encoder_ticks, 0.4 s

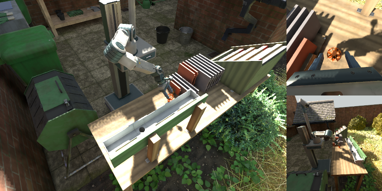R joints -134 -75 -129 131 -152 41 -89, 513 72 75, 51 26 -82, 46 -89 0, 65. Torso joints 577. Base. Camera 1015 -572 965, -52 40 -75, 60 80 1
527,1198,586,3543,317,2519,1040,65,577,0,0,2048

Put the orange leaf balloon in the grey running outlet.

509,1150,567,3500,292,2524,1034,65,577,0,0,2048
